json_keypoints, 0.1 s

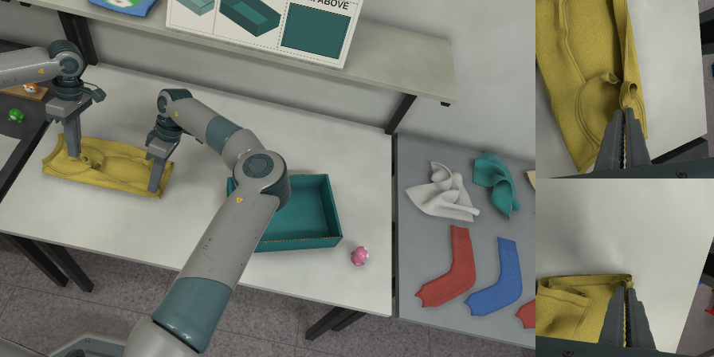R 595 -68 793, -42 15 -89, -90 1 43, 4. L 625 159 825, -37 1 -93, -93 2 37, 4. Base. Camera 96 -346 1745, 54 -2 -84, 19 -97 14
{"right": {"points": [645.4, -86.6, 900.0, 605.4, -68.4, 787.7, 583.7, -68.1, 798.0]}, "left": {"points": [669.6, 158.3, 936.4, 613.9, 159.3, 829.4, 636.3, 158.9, 820.5]}, "base": [0.0, 0.0, 0.000]}

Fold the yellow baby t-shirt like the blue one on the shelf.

{"right": {"points": [656.0, -85.9, 894.6, 610.2, -67.9, 784.5, 588.0, -67.5, 796.7]}, "left": {"points": [687.8, 156.9, 923.3, 627.2, 158.8, 818.9, 650.6, 158.4, 808.5]}, "base": [0.0, 0.0, 0.001]}
